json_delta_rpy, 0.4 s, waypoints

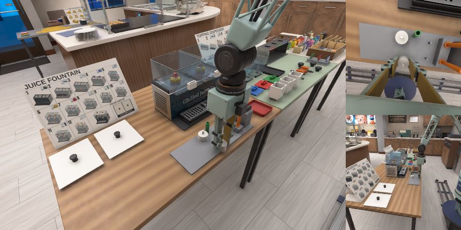R 589 -232 44, 0 0 -100, -42 -91 0, 41. Base. Camera 518 269 558, 39 -69 -61, -89 -45 -6

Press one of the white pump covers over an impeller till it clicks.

{"arm": {"position": {"x": 39.3, "y": -61.5, "z": 120.7}, "grip": 0.17}}
